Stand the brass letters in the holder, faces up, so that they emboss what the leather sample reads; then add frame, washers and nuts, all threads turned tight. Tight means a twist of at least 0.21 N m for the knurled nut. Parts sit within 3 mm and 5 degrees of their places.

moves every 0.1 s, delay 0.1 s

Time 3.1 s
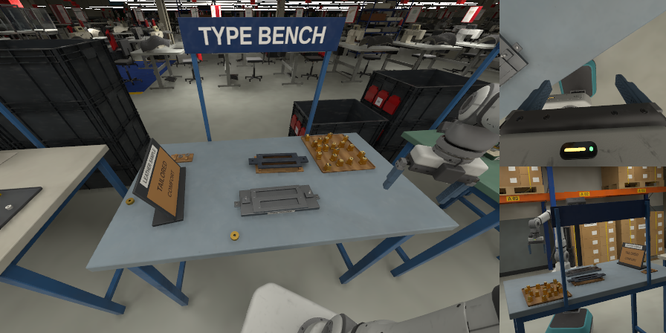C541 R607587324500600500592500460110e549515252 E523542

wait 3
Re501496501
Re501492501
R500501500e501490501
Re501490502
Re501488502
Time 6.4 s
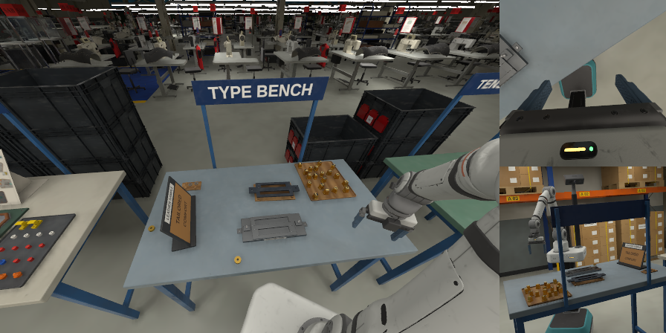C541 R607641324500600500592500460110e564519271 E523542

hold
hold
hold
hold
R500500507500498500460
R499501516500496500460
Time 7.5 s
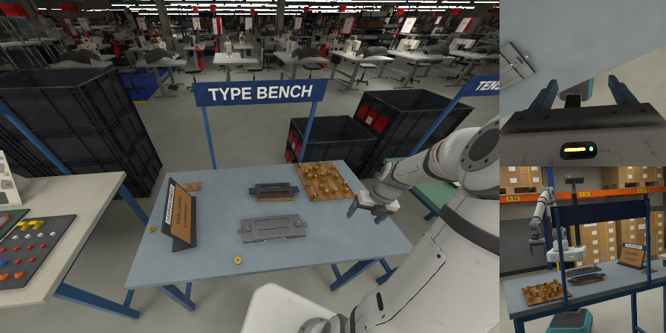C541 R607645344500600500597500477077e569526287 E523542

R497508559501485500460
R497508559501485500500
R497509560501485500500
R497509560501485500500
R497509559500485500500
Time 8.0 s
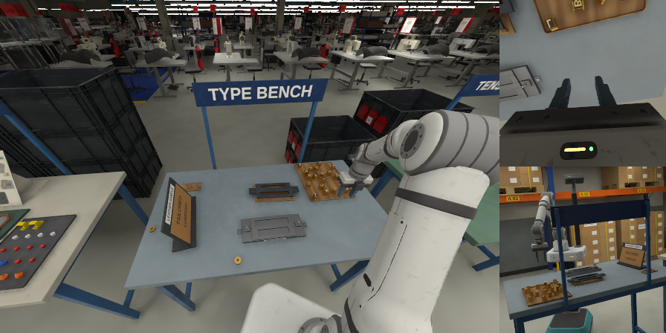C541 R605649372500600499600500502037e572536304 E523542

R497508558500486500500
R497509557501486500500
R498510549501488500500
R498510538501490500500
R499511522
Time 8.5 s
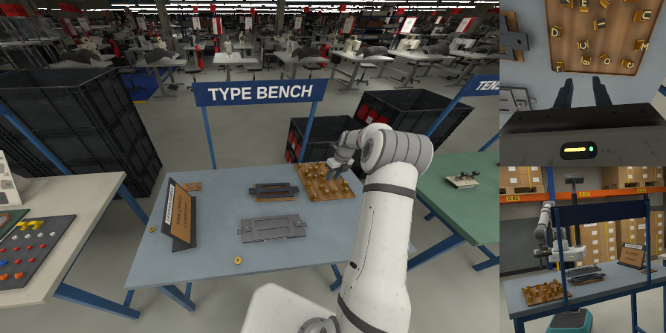C541 R604654402500600499596500527033e574555324 E523542

R500511509501498500500
R500506502
hold
R500499500
hold
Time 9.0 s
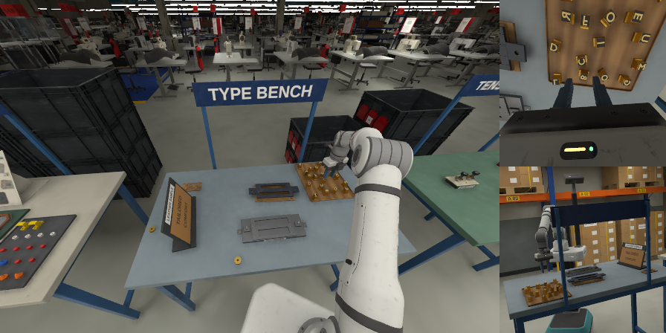C541 R604658408500600500595500532033e574561328 E523542

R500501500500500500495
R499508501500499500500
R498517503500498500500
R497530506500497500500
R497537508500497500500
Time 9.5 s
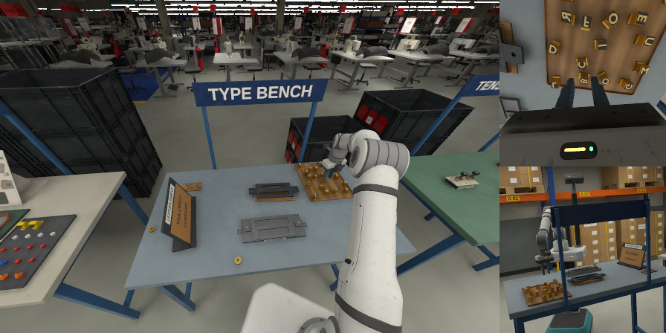C541 R603663409500600500594500533028e575563330 E523542

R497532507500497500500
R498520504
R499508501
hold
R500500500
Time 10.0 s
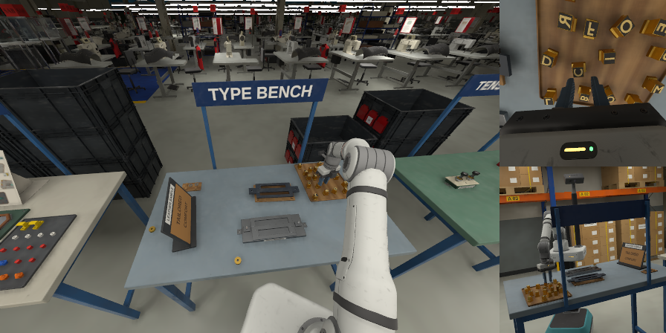C541 R602675411500600500593500536028e575572334 E523542

hold
R499500501500500500504
R494499505500501500500
R489499511500503500500
R487499513500504500500
R489500511500503500500
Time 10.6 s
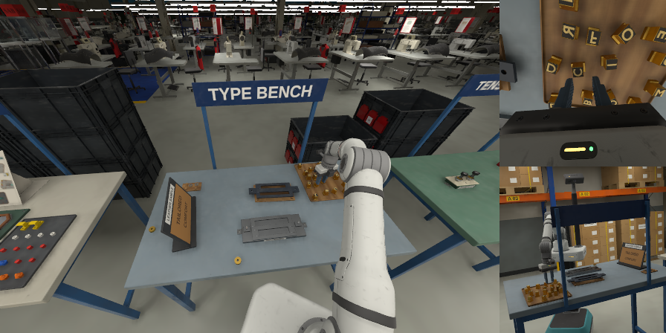C541 R599675415500600500594500533032e573574336 E523542

R494500506
hold
hold
hold
R500505500500499500500
R500511500500497500500
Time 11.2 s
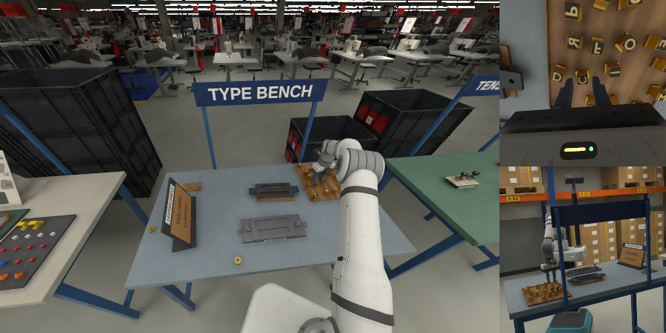C541 R597675417500600500595500532032e572575337 E523542

R500514500
R500513499
R499509499
R500505500
hold
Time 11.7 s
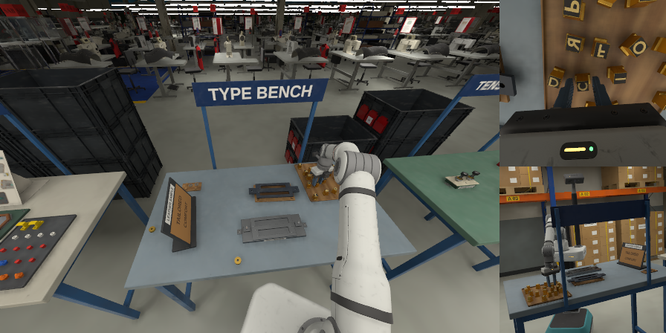C541 R597681417500600500594500535032e573579338 E523542

R500500500
R500500499500500500468
hold
hold
R500499500
hold
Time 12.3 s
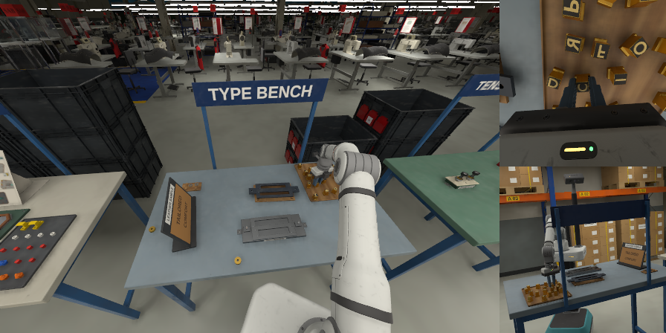C541 R597682417500600500594500535020e573579338 E523542

hold
hold
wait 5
R500490499
R499479499
R496464495500498500500
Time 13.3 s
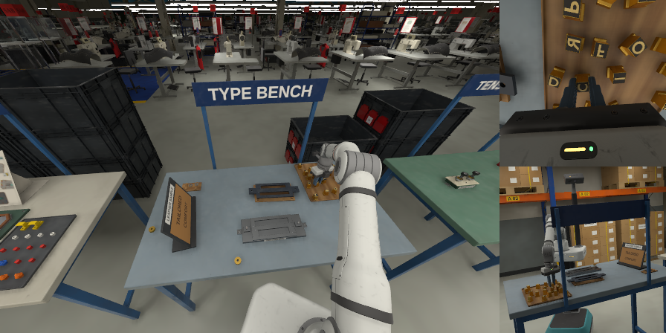C541 R597679417500600500594500535019e573578338 E523542

R491456489500494500500
R478467473500486500500
R465486457500478500500
R458498449500474500500
R458499448499473500500
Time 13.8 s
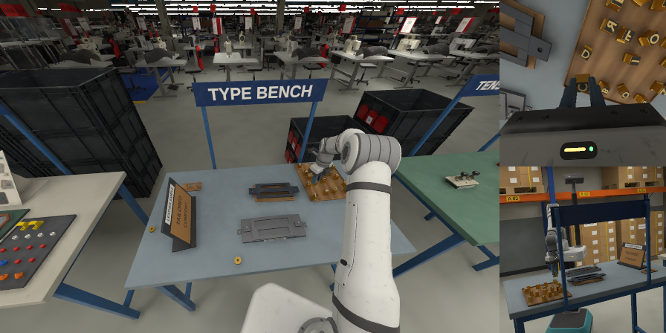C541 R586665404500600501583499556019e567559329 E523542

R459499448499473501500
R459499449499473501500
R459499449499473500500
R458500449500473500500
R458500449500473500500
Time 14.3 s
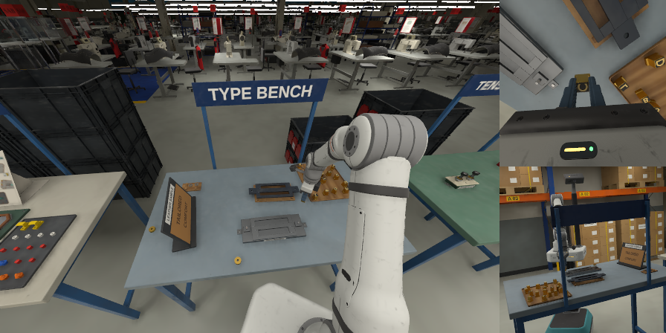C541 R564665377500600500546500589019e556540315 E523542

R459499449499473500500
R459499449499473501500
R461501451500474501500
R471510461500480500500
R482518473499486500500
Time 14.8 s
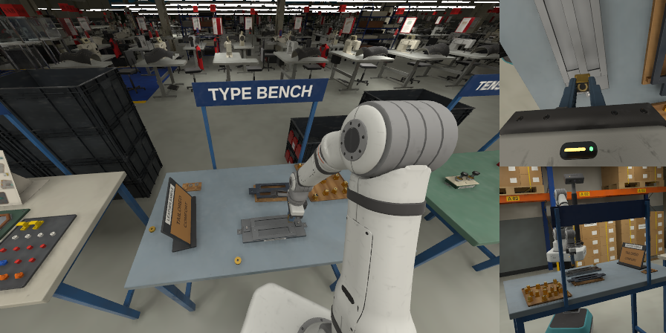C541 R543666351500600501500499600019e545529301 E523542

R493521488499492501500
R500516497
R502508500
hold
R500500500
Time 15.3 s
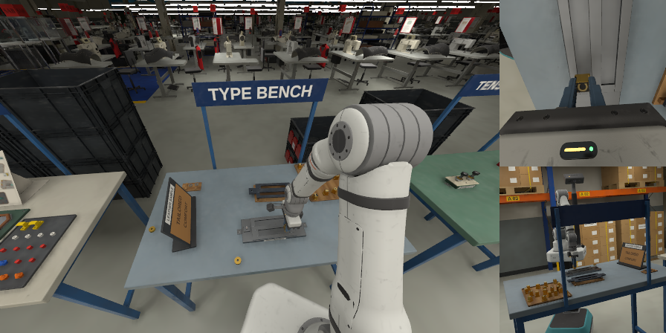C541 R540674346499600500490500600019e542532304 E523542

hold
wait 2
R501504502
R503508503500500499500
R503507503
R501504501
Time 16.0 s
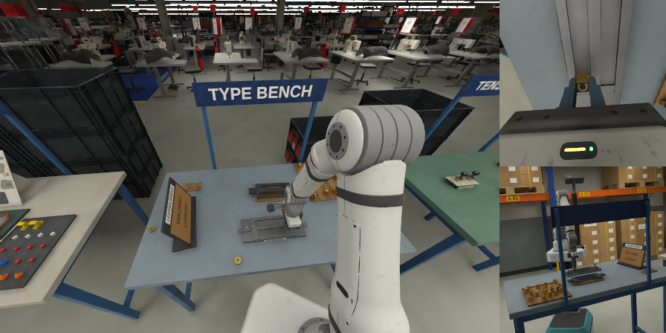C541 R541676347500600500490500600019e543533307 E523542

R500503499
R500505499
R501505500
R502504500
hold
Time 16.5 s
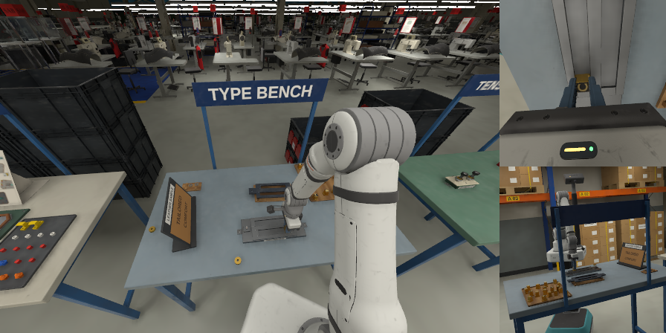C541 R541679347500600500490500600019e543535308 E523542

hold
hold
R500500500500500500513
hold
hold
hold
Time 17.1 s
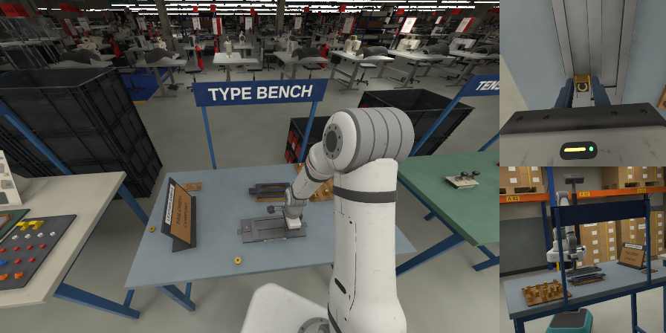C541 R541679347500600500490500600033e543535309 E523542

hold
hold
R500492499
R502483501
R512476509500497500500
R525476519500493500500
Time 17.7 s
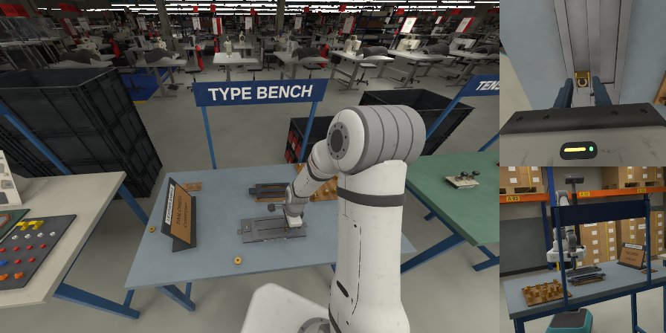C541 R542674348500600500490500599032e543533306 E523542

R538484529500490500500
R547494535500488500500
R550500538500487500500
R551500538500486500500
R550500538500486500500
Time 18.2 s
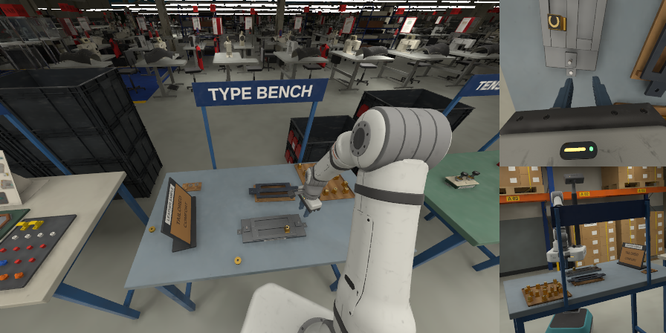C541 R567669366500600500467500595032e557536310 E523542

R550500538501486500500
R551500538501487499500
R551500538500487499500
R550500538500487499500
R550500538501487500500
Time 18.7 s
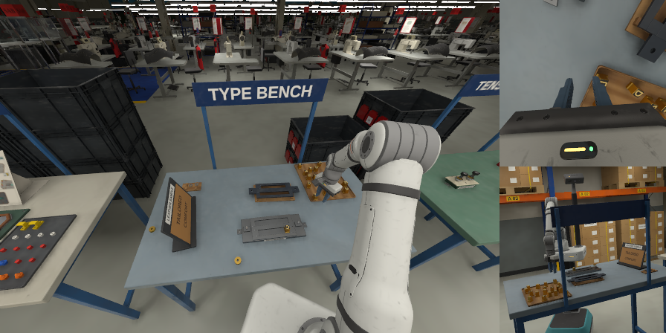C541 R591669384500600499447501585032e568546318 E523542

R550500537501486500500
R549500536500487500500
R541505532500489499500
R532510525501491499500
R518513514
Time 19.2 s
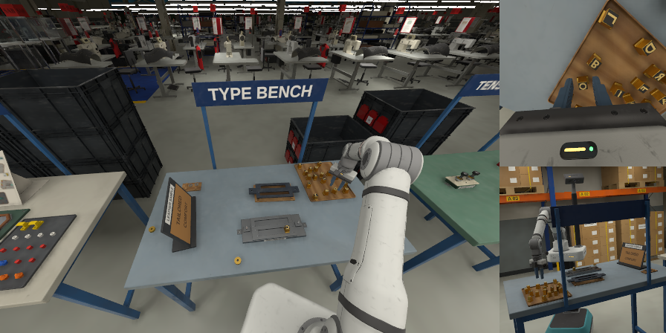C541 R615671401500600499430500571032e581564327 E523542

R508512506501498500500
R501507502
R500502500
hold
hold
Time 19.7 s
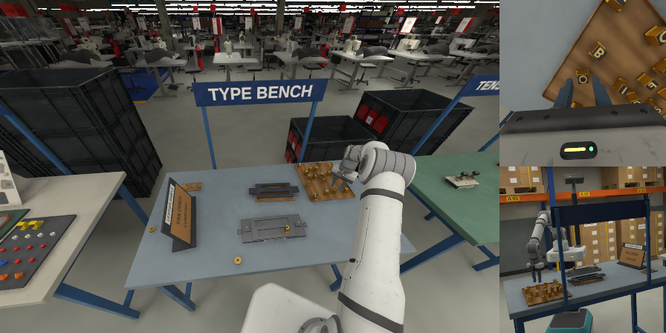C541 R619675404500600500427500569032e584571330 E523542

R500506500
R499513499500499500500
R499515499
R500513500
R500508500
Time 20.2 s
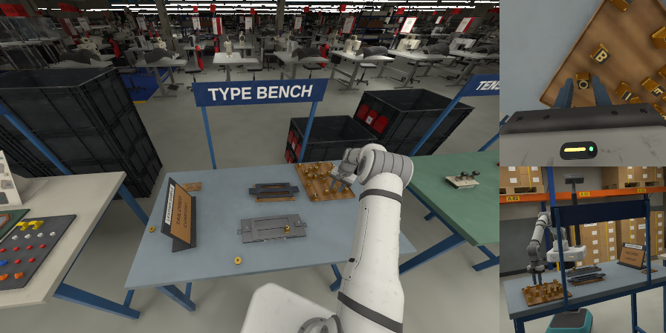C541 R619679404500600500427500568032e584573331 E523542

R500505500
R500502500
hold
R500499500500500500468
hold
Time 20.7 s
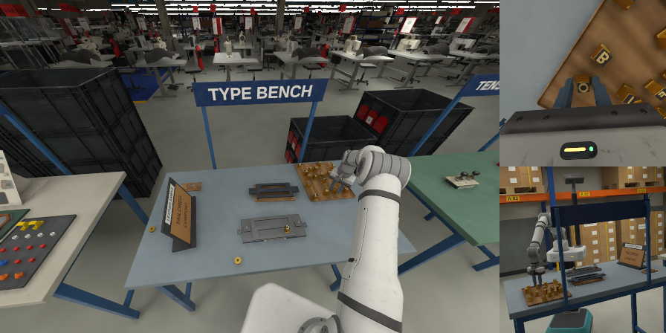C541 R619682404500600500427500568032e585575332 E523542

hold
hold
hold
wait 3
R500492499
R499481499
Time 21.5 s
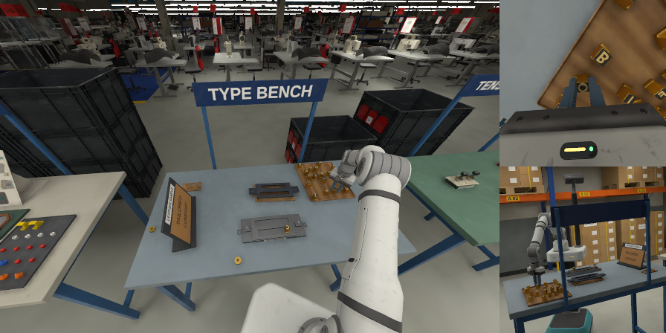C541 R619681404500600500427500568019e585575332 E523542

R496464497500501500500
R489455493500502500500
R473466481500506500500
R456486469499511500500
R447497463499513500500
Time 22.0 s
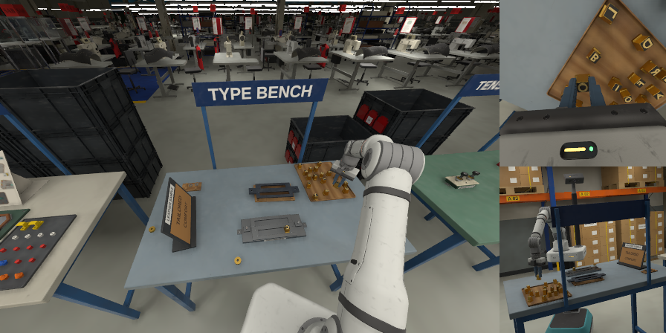C541 R614666400500600501430500571019e580561326 E523542

R446499463500513500500
R446499462500513500500
R446500462499513500500
R446500463499513501500
R447499463500513501500
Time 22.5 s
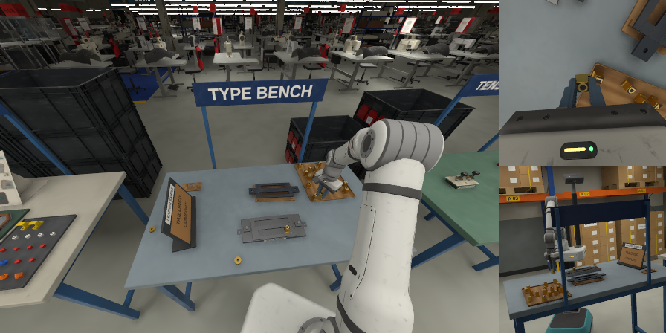C541 R585665381501600500448500586019e565543316 E523542

R447499462500514500500
R446499462500514500500
R446500463499513501500
R447500463499513501500
R447500463500513500500
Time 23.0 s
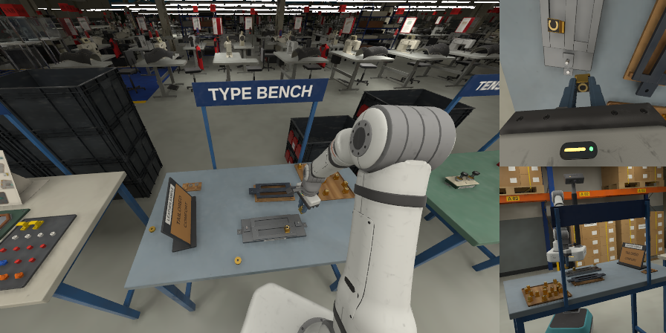C541 R557665362500600500471500596019e551532305 E523542

R449502465500512500500
R464513474500509501500
R481525485499506501500
R495526495
R500519499
